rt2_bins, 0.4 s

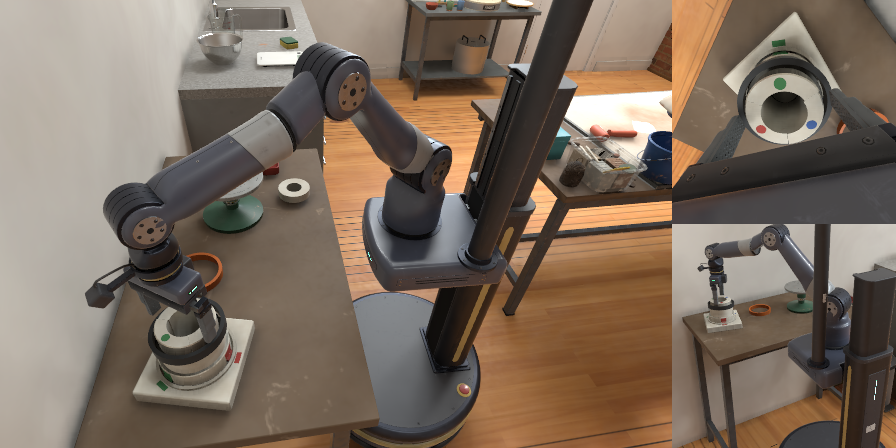R 553 330 141, -1 1 -100, 84 -54 -1, 110. Base. Camera 357 750 700, -11 -75 -65, -99 12 3

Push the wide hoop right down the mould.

0 125 124 129 127 125 123 0 128 128 128
